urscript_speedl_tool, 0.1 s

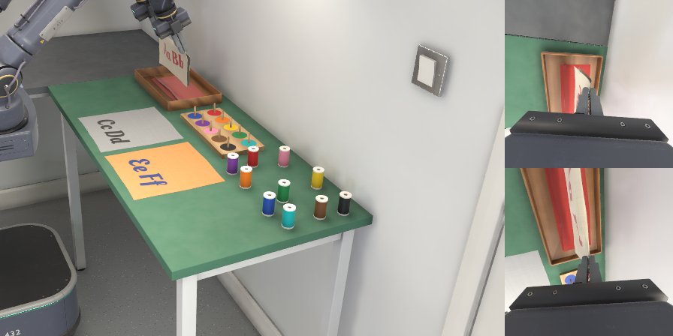R -187 653 1963, 36 91 20, 80 -41 44, 2. L -282 651 2137, 36 91 19, 80 -41 44, 2. Base. Camera 1617, 3 48 88, 100 -6 0

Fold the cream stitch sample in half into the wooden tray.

speedl(in_tool([-0.009, 0.131, 0.102, -0.27, 0.00, 0.00]), a=5) # right
rq_move(248) # right
speedl(in_tool([-0.010, 0.137, 0.094, -0.27, 0.00, 0.00]), a=5) # left
rq_move(249) # left
set_base([0.000, 0.000, 0.00])
